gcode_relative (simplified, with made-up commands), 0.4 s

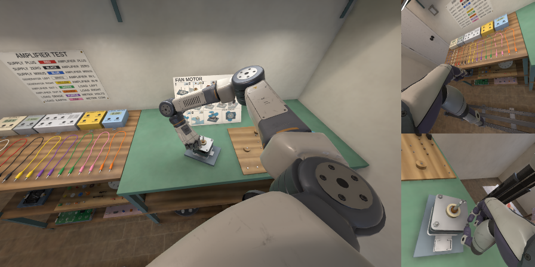R 466 -264 84, -3 -9 -100, -99 -10 4, 4, tips 17 33 106, 18 61 108, 7 43 72, -10 40 62, -22 39 57. L 380 400 386, 0 0 -100, -100 0 0, 96, tips 15 12 123, 21 -106 124, 4 -106 125, -13 -107 122, -28 -104 102. Base. Camera 114 -47 613, 55 -40 -73, -59 -81 0

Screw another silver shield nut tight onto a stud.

T1 G91 G1 X-0.3 Y-1.7 Z-1.1 A1.4 B2.6 C25.3 S3.7
T1 M100 (middle) -1.0 0.4 0.9
T1 M100 (ring) 0.0 0.0 2.5
T1 M100 (little) -0.4 -0.1 2.1
